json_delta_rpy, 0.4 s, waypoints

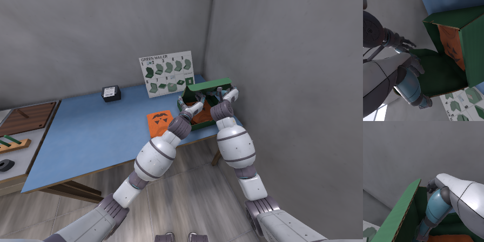R 826 -255 997, 93 21 -31, 23 -97 4, 119, tips 16 -32 143, 30 111 155, 6 130 154. L 751 -45 997, 97 26 -1, -26 97 1, 85, tips 19 -4 153, 30 -109 155, 6 -109 154. Base. Head 0 50. Camera 183 0 1456, 64 0 -77, 0 -100 0

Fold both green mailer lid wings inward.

{"right": {"position": {"x": -10.1, "y": 5.1, "z": -7.9}, "rotation": {"roll": 0.0, "pitch": 3.9, "yaw": 2.2}, "thumb": {"thumb_x": 0.1, "thumb_y": 0.1, "thumb_z": 0.1}, "index": {"index_x": -0.7, "index_y": -6.0, "index_z": 1.1}, "middle": {"middle_x": 0.1, "middle_y": 0.2, "middle_z": -0.2}}, "left": {"position": {"x": -7.8, "y": -7.3, "z": -7.0}, "rotation": {"roll": -0.6, "pitch": -0.1, "yaw": -4.5}, "grip": 0.58, "thumb": {"thumb_x": 6.6, "thumb_y": -10.3, "thumb_z": 1.0}, "index": {"index_x": 0.0, "index_y": -0.2, "index_z": 0.0}, "middle": {"middle_x": 0.0, "middle_y": -0.2, "middle_z": 0.0}}, "base": {"forward": -0.1, "left": 0.0, "turn_left": 0.0}}
